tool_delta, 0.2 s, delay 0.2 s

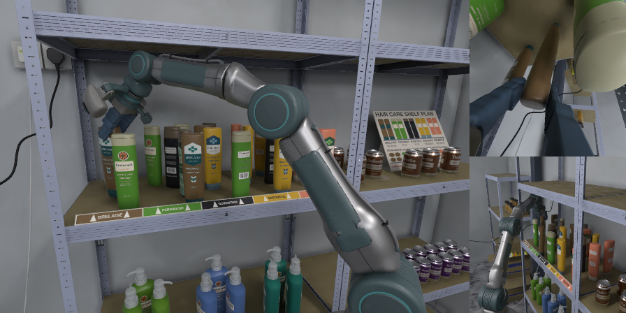R -387 109 767, -64 73 22, -33 -1 -94, 39. Base. Camera 1333, 0 22 98, 100 -1 0

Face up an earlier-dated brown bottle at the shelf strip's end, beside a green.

R502571496476500474490 B500500500
